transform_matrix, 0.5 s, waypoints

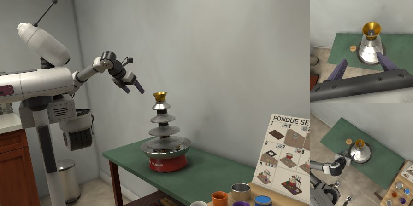R 558 153 435, 57 33 -76, 50 -87 0, 88. Base. Camera 124 -1309 652, 34 92 -19, 93 -36 -11
matrix: 0.659 0.496 0.566 0.558 0.374 -0.868 0.325 0.153 0.653 -0.003 -0.758 0.435; gripper: 0.088
base: 0.000 0.000 0.000

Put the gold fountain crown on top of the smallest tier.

matrix: 0.661 0.496 0.562 0.553 0.375 -0.868 0.324 0.154 0.649 -0.003 -0.761 0.434
